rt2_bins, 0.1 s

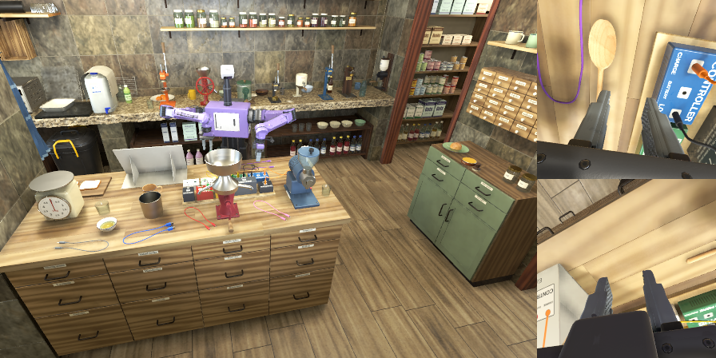R 434 -78 162, 13 0 -99, -2 100 0, 38. L 499 287 136, 2 -12 -99, 96 27 -1, 38. Base. Camera 2345 510 1128, -85 -7 -53, -9 100 1

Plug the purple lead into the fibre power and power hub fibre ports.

0 128 128 128 128 128 128 152 128 128 128 128 128 128 152 128 128 139
